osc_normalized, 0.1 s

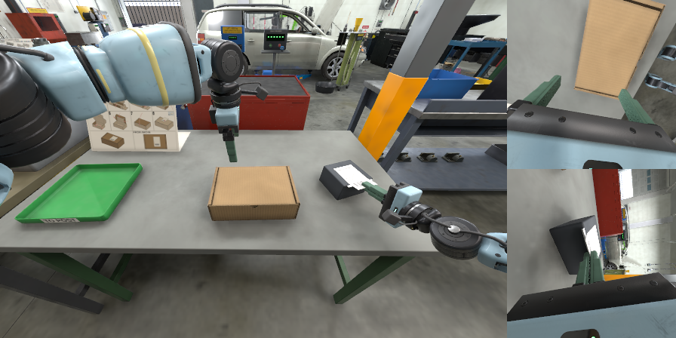R 575 -356 83, 92 30 -24, 23 7 97, 0. L 625 55 207, 7 -5 -100, -100 -3 -7, 107. Base. Head 0 41. Camera 213 0 474, 75 0 -66, 0 -100 0

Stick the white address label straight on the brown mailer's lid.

[-0.037, -0.012, 0.044, 0.000, 0.000, 0.000, 0.94, 0.000, 0.000, 0.000, 0.000, 0.000, 0.000, -0.95, 0.000, 0.000, 0.000, 0.000, 0.000]
